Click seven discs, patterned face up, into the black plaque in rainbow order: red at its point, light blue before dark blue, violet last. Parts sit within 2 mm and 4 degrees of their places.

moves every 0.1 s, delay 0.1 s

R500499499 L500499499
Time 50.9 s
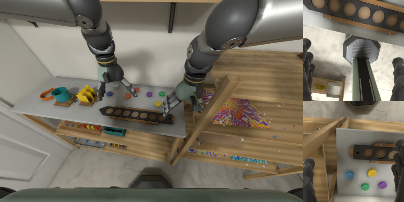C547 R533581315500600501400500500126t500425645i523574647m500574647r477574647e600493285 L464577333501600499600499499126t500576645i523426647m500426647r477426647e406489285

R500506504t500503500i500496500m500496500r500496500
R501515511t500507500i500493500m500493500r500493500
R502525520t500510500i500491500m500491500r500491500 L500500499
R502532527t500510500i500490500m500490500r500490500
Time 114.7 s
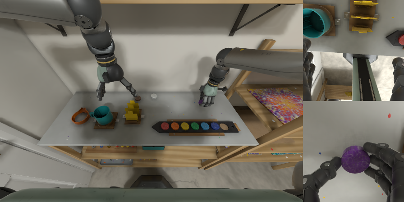C547 R591624362500600501500501400043t500471645i523525646m500532647r477525646e619530294 L464576332501600499600499499126t500576645i523426647m500426647r477426647e405489285

R525499455m500493499
R525499455t500502499
R524499456i500501500
R524499455r500501500
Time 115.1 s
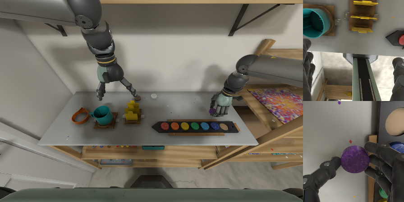C547 R600625345500600501500501400043t500471645i523526646m500532647r477525646e630532281 L464577333501600499600499499126t500576645i523426647m500426647r477426647e405489285

R522499460t500505499r500500501
R517499469t500507499i500499500m500493499r500499500e514508471
R510499480t500508498i500498499m500492498
R503499492t500507498
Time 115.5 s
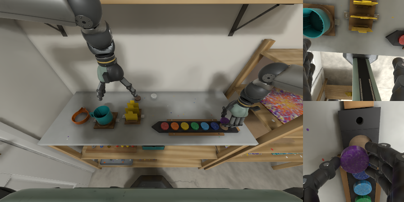C547 R610625328500600501500501400043t500471645i523526646m500532647r477525646e640538262 L464576333501600499600499499126t500576645i523426647m500426647r477426647e405489285

Rt500506499i500498500r500498500
Rt500505499m500492499r500499500
hold
R499502498t500504499i500501500m500493499
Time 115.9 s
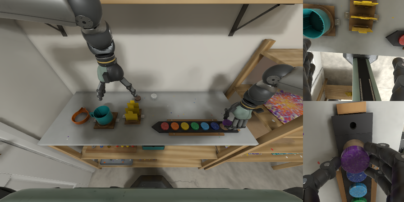C547 R611625327500600500500500400043t500471645i523524646m500532647r477524646e641538262 L464577333501600499600499499126t500576645i523426647m500426647r477426647e406489285

R499508498
R499512499t500503500r500501500
R499512500i500501500
R499511499
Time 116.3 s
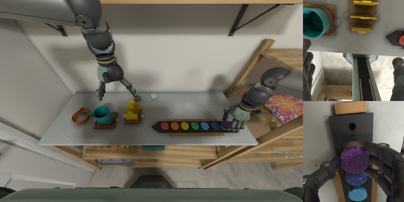C547 R611628327500600500500500400043t500471645i523525646m500532647r477524646e641539263 L464576333501600499600499499126t500576645i523426647m500426647r477426647e405489285

R499508499
R499505499
hold
hold
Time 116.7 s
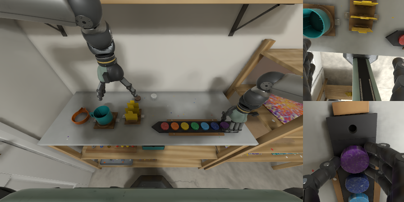C547 R611632327500600500500500400043t500470645i523526646m500532647r477525646e641540264 L464577333501600499600499499126t500576645i523426647m500426647r477426647e406489285

Rt500503499m500494499
hold
Rt500502500m500497500
R499498499t500500501m500499500
R499497499t500499500i500501500m500501500r500501500
R499497499t500499500
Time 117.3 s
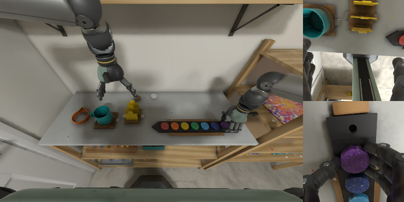C547 R611632327500600500500500400044t500470645i523526646m500532647r477525646e640540264 L464577333501600499600499499126t500576645i523426647m500426647r477426647e406489285

R499495499i500502500m500501500r500502500
R499491499t500499500i500502500m500501500r500502500
R499490501t500495500i500506500m500505500r500506500
R499490504t500492499i500509500m500508499r500510500
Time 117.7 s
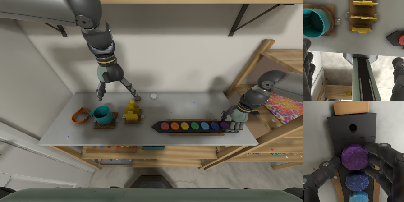C547 R611630327500600500500500400047t500469646i523528646m500534647r477527646e641539263 L464576333501600499600499499126t500576645i523426647m500426647r477426647e405489285

R499492511t500489499i500512500m500510499r500512500
R499495519t500491499i500510500r500510500
R499499520t500494500m500503500r500507500
R499503516e492494516
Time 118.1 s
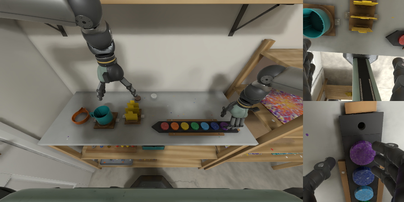C547 R611627333500600500500500400067t500459645i523540646m500543646r477539646e638537269 L464577333501600499600499499126t500576645i523426647m500426647r477426647e405489285

R500505509m500499500e494496511
R500507502
R499509499
R499512499i500501501
